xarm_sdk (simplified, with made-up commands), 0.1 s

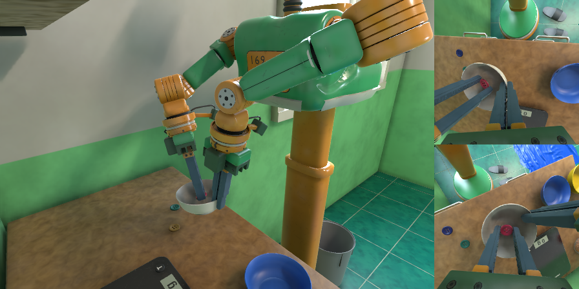R 351 15 109, -6 29 -95, 51 83 22, 25. L 344 72 111, 4 -20 -98, -16 97 -21, 2. Camera 600 415 415, -55 -74 -38, -79 61 -3
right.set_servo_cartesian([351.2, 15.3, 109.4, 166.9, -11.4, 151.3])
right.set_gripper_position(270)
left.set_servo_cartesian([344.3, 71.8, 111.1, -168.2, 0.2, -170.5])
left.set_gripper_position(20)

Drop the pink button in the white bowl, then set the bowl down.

right.set_servo_cartesian([351.4, 15.8, 109.2, 166.9, -11.4, 151.3])
right.set_gripper_position(408)
left.set_servo_cartesian([344.5, 72.0, 111.5, -168.2, 0.2, -170.5])
left.set_gripper_position(4)
